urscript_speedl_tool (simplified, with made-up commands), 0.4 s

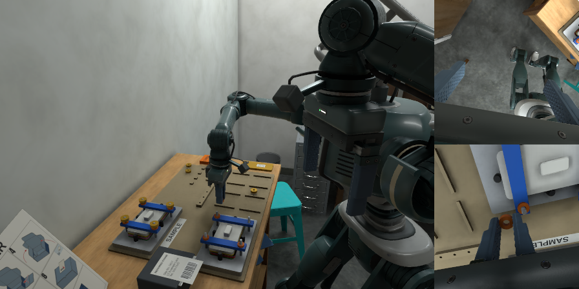R -4 533 816, -1 100 0, -31 0 -95, 18. L 155 213 360, 0 100 0, -18 0 98, 110. Base. Camera 649, -1 39 92, 100 3 0

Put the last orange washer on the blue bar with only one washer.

right: speedl(in_tool([0.186, 0.054, -0.025, -0.01, -0.01, 0.00]), a=5)
right: rq_move(218)
left: speedl(in_tool([0.000, 0.000, 0.000, 0.00, 0.00, 0.00]), a=5)
left: rq_move(0)
set_base([0.000, 0.000, 0.000])
